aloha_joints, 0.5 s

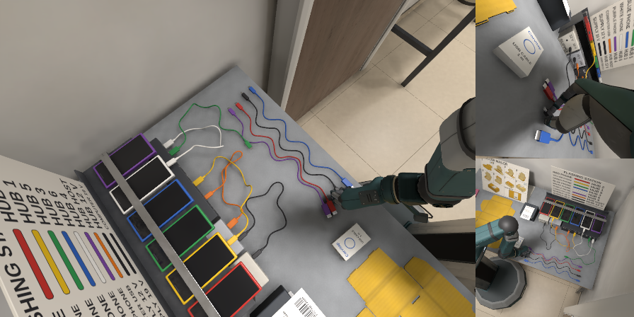R joints -41 72 133 -68 -36, 334 228 15, 39 -14 -91, 36 93 1, 1, tips 15 34 124, 16 57 125, 7 44 68. Torso joints 814. Base. Camera 398 499 719, 27 -16 -95, -65 -76 -5
[-0.716, 1.256, 2.316, -1.194, -0.632, 0.02, 0.015, 0.034, 0.124, 0.016, 0.057, 0.125, 0.007, 0.044, 0.068, 0.814, 0.000, 0.000, 0.000]

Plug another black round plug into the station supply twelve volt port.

[-0.662, 1.178, 2.276, -0.965, -0.138, 0.00, 0.016, 0.037, 0.124, 0.016, 0.056, 0.125, 0.007, 0.044, 0.069, 0.814, 0.000, 0.000, 0.000]
